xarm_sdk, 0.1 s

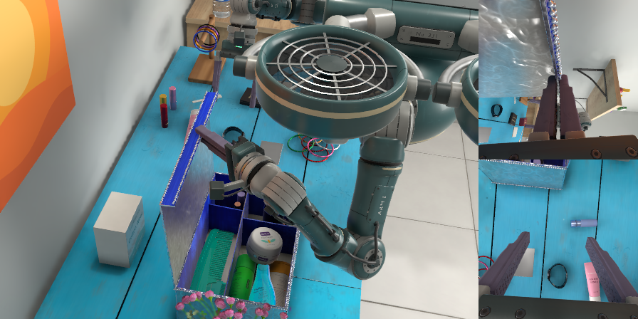R 345 -74 210, 1 41 -91, 100 0 1, 80. L 347 223 335, 76 -65 -10, 13 0 99, 3. Camera 134 1084 1041, 12 -75 -65, -98 -19 4
right.set_servo_cartesian([345.0, -73.9, 210.4, 179.2, -24.5, 90.1])
right.set_gripper_position(850)
left.set_servo_cartesian([347.3, 222.6, 334.9, 95.8, 5.0, 49.9])
left.set_gripper_position(33)

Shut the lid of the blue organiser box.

right.set_servo_cartesian([344.2, -73.7, 210.1, 179.2, -24.5, 90.1])
left.set_servo_cartesian([316.4, 224.4, 328.3, 91.2, 1.1, 47.8])
left.set_gripper_position(51)
